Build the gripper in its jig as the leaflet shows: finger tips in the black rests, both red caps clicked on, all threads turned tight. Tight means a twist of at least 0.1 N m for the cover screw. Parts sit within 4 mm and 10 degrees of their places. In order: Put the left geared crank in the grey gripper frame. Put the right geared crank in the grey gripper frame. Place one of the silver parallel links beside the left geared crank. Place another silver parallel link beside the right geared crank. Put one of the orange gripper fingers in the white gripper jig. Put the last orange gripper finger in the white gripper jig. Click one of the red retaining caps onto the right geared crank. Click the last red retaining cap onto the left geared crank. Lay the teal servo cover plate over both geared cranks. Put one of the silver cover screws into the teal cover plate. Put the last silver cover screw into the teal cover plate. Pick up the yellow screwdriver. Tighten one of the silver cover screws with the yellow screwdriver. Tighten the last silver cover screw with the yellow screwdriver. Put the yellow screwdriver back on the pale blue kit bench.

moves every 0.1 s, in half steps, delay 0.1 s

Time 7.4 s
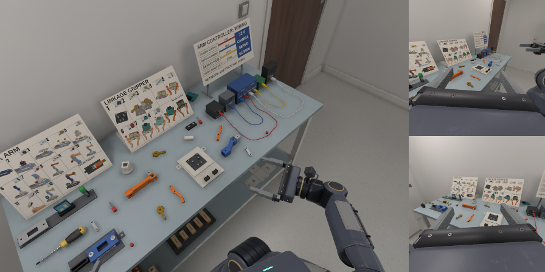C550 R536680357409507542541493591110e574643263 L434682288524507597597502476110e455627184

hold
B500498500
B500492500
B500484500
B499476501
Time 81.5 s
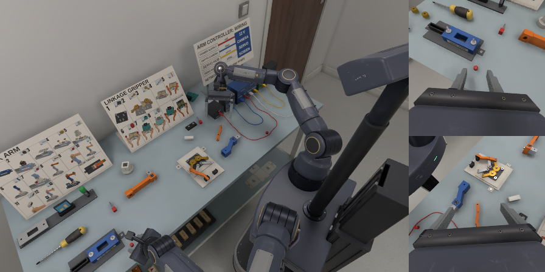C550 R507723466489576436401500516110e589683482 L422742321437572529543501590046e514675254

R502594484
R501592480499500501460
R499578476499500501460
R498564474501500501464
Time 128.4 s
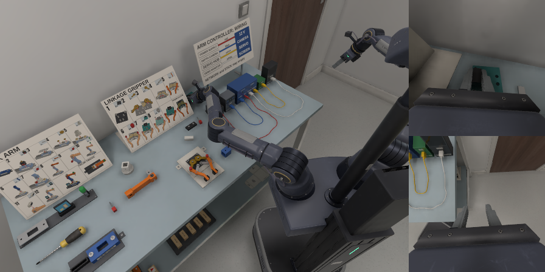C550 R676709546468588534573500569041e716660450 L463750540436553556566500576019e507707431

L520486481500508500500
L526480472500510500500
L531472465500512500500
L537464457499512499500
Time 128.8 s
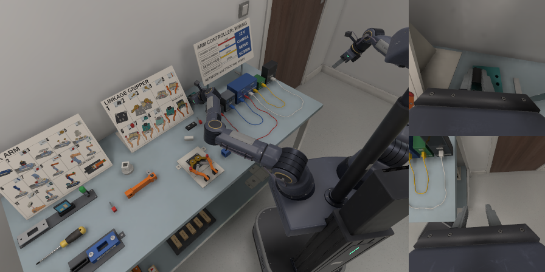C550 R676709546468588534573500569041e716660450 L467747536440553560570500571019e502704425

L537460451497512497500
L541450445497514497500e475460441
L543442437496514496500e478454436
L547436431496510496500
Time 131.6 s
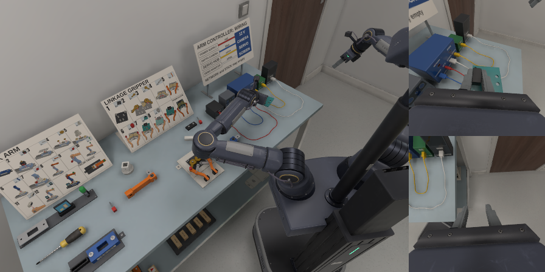C550 R676709546468588534573500569041e716660450 L569718498549556567581500441019e492687395

L581502492501540499500
L581504492501540499500
L579504491501538499500
L579504491501538499500
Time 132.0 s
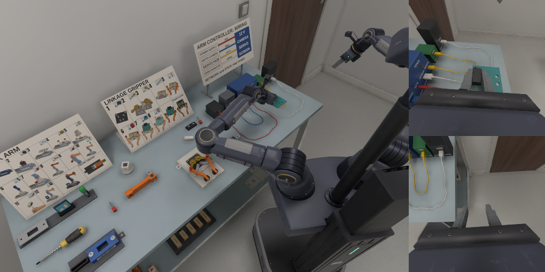C550 R676709546468588534573500569041e716660450 L586719497566556550561500420019e494697408

L578504489501538499500
L579504491501538499500
L575504492501538499500
L571502491500536500500
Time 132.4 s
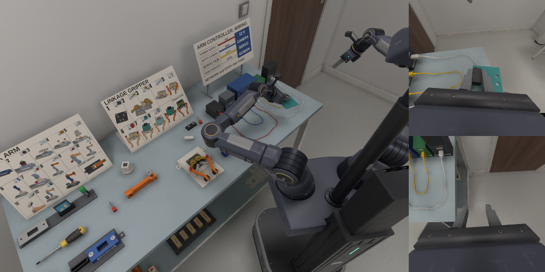C550 R676709546468588534573500569041e716660450 L602720495578555531537501407019e501705422

L564502492500532500500
L553502491500526500500
L540502493501520499500
L521500496501510499500
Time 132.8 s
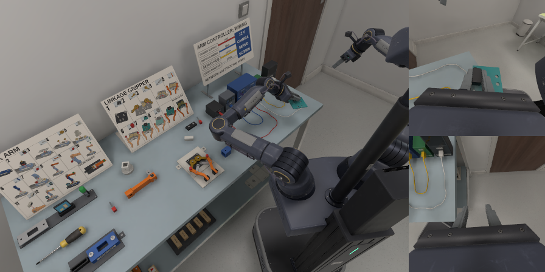C550 R676709546468588534573500569041e716660450 L615721494583554513515500401019e510709434

L509498497500504500500
hold
hold
hold
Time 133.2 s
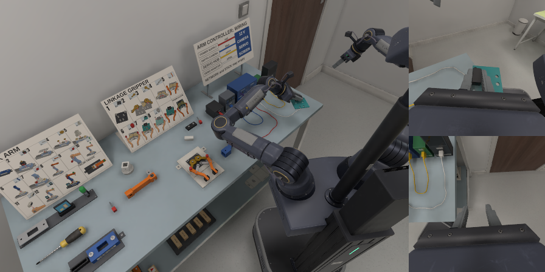C550 R676709546468588534573500569041e716660450 L617721494583554511512501401019e512710437

hold
L497500497
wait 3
B500502501
B499508505
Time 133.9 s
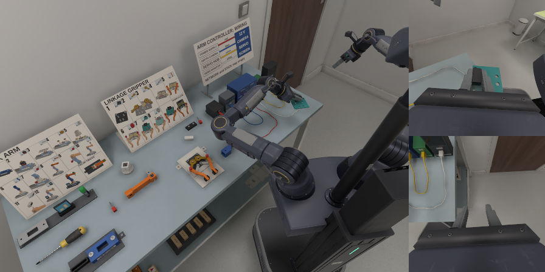C550 R676709546468588534573500569041e716660450 L616721493583554511512501401019e512710436

B497517512
B495526519
B494534525
B493542531
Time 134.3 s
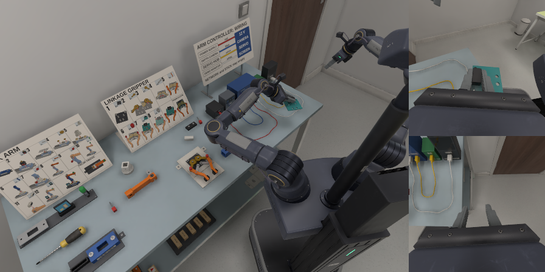C550 R662709545466588532570501572041e707659451 L604721491583554514516501401019e504710431

B491549536
B490556540
B489560543
B487566548
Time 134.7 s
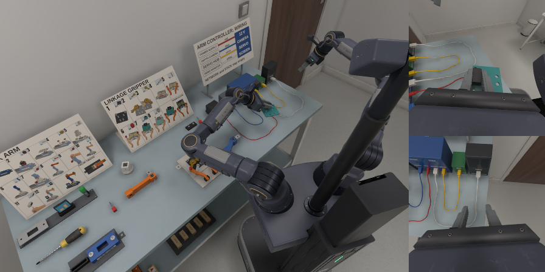C550 R622709541463588529562501579041e680659452 L571721481581554523527501404019e479710412

L497498497 B486568550
B486572552
B486572552
B486570551
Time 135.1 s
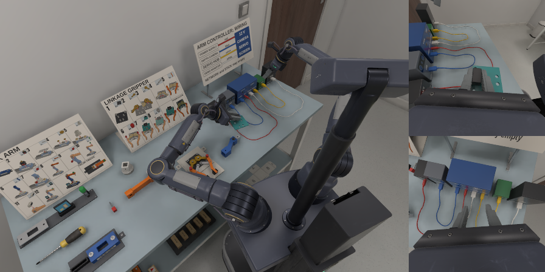C550 R569709529459588523550500587041e640659449 L527721461577554534540501409019e447710381

B486569551
B487567549
B488564547
B489557542
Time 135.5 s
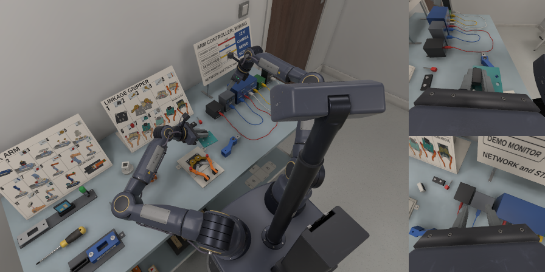C550 R519709509456588517536500593041e601660440 L487721436571554545553501415019e420710344

B490552538
B492545532
B494539528
B495529521
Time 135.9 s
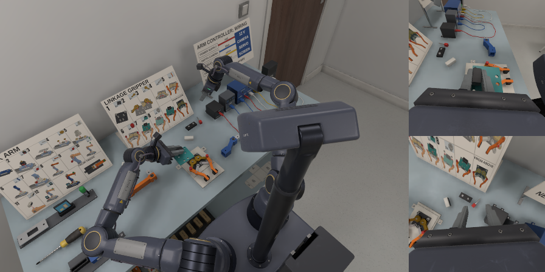C550 R485709490455588512527500596041e572660430 L461721414566554552562501422019e403710314

B496521516
B498512509
hold
hold
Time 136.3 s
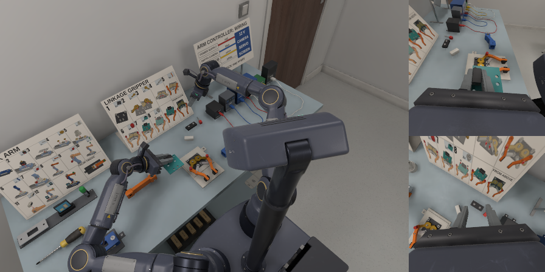C550 R473709482454588510523500597041e560660424 L452721405564554555565501424019e397710300

hold
hold
hold
hold
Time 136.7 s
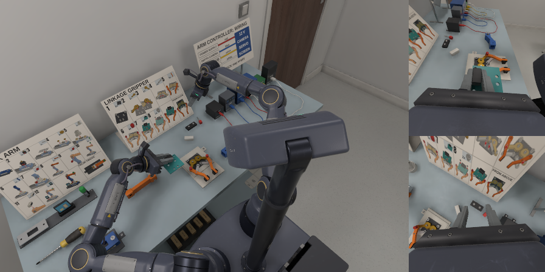C550 R473709482454588510523500597041e559660424 L452721406564554555565501424019e397710300

hold
L501488499
L501476499
L507456502
L515444510
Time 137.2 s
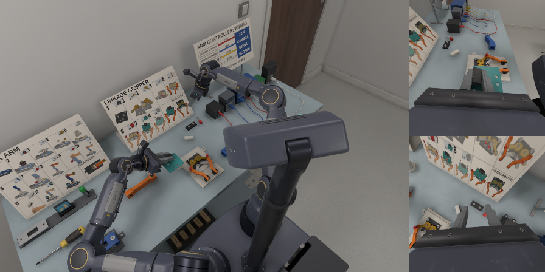C550 R473709482454588510523500597041e559660424 L452718406563554555565501424019e397708301

L539468529
L561506550
L571538557
L568556554
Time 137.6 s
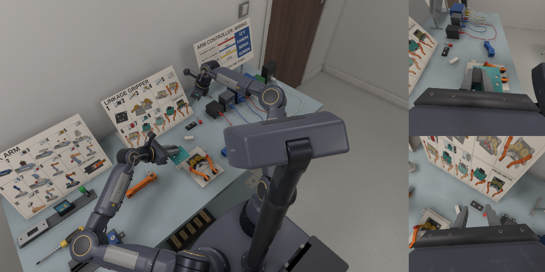C550 R473709483454588510523500597041e560660424 L462714414564554555565500424019e398703309

L560572545
L551580540
L537578528
L525574518
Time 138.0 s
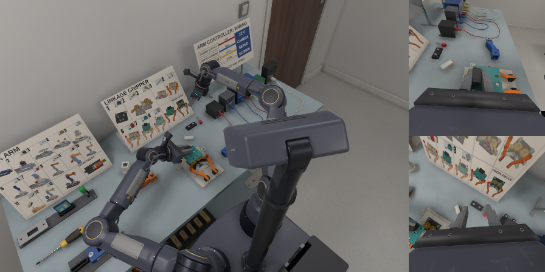C550 R473709483454588510523500597041e559660424 L474730423564554555565500424019e403708320

L513560507
L504546502
L500526497
L500508497
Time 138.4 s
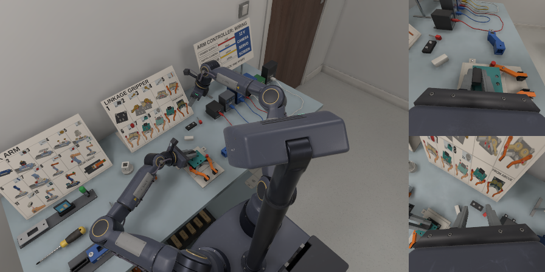C550 R474709483454588510523500597041e560660424 L476742425564554555565501424019e404715323

hold
hold
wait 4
L500500500499502499500
L500502503
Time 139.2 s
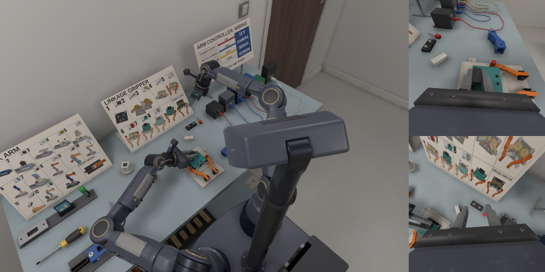C550 R474709483454588510523500597041e560660424 L476742425564554555565500424019e405716323

L499504501
hold
L500504497
L501504499
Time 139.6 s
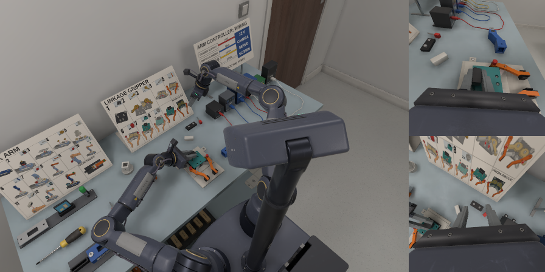C550 R473709483454588510523500597041e560660424 L476743426564554554564500423019e405717323

L501506499
L500506497
L500504497
hold
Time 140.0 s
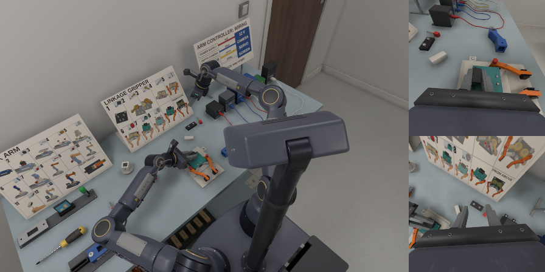C550 R474709483454588510523500597041e560660424 L476745426564554554564500424019e405718323

hold
L500498497500500500531
hold
hold
hold
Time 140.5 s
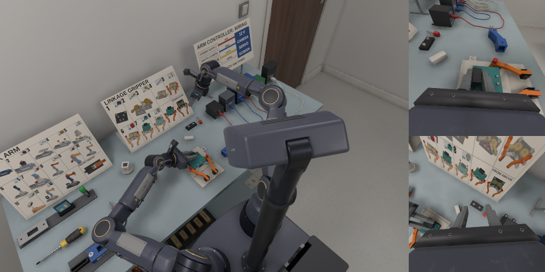C550 R474709483454588510523500597041e560660424 L476745426564554554564500423029e405718323

hold
hold
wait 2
R503522500500496500500 L501490499
R506548500500490500500 L497478497500498500500
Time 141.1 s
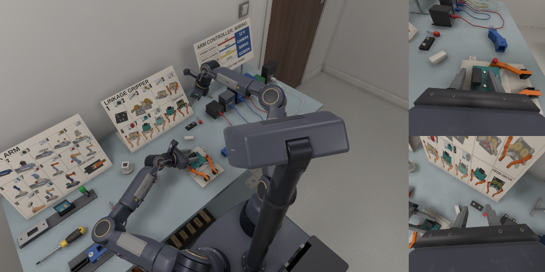C550 R474709483454588510523500597041e560660424 L476745426564554554564500423050e405718323

R508574503500484500500 L483466488500490500500
R510584505501482501500 L464460476499478501512e478458463
R508588503501480501500 L440468463497460503500e468426434
R508578503500482500500 L426480454496448504500e472400424
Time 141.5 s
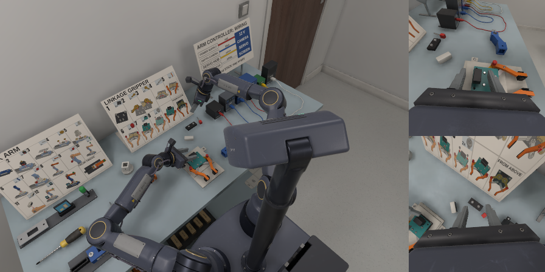C550 R475723484453588506513501599041e561667428 L472739424560555558570499429050e402712319

R507566502501488499500 L415490445494442506500e481390419
R506546500501494499500 L415494443494440503500e491408423
R504526499500496500500 L414500441493440501500e495444431
R503508500 L414502444492440500500e494482442
